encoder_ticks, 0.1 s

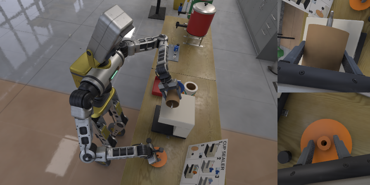R joints 14 32 -30 93 -138 56 -13, 485 -176 49, 45 35 -82, 62 -79 0, 46. L joints 89 48 -89 125 -122 70 -5, 463 106 316, 56 -23 -80, -83 -12 -55, 82. Torso joints 463. Base. Camera 449 -582 1134, -19 61 -77, 93 36 5
2212,2412,1702,3110,478,2687,1901,46,3065,2596,1036,3473,665,2846,1996,82,463,0,0,2048

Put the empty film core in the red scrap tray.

2212,2412,1702,3110,478,2686,1901,46,3064,2555,1038,3456,659,2860,2016,72,463,0,0,2048
